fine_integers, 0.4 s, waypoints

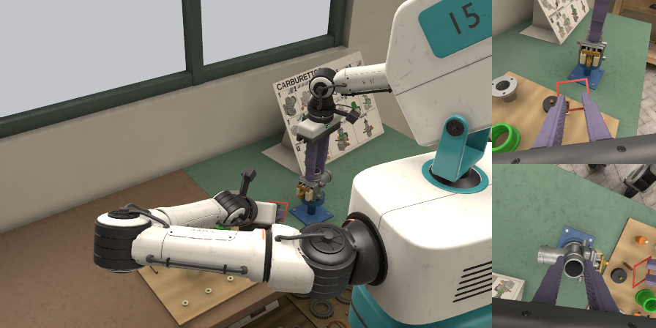R 545 -24 142, 0 0 -100, -46 89 0, 34. L 476 127 97, 49 -64 -60, -69 -70 19, 28. Base. Camera -437 557 914, 78 -30 -55, -36 -93 1
54530,-2394,14219,-7387,30494,42,3429,47601,12744,9721,22979,-8142,10253,2801,0,0,0

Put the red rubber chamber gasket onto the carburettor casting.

54498,-2361,14235,-7533,30421,45,26,47844,11397,9794,21347,-8621,11343,3131,-1,2,-3
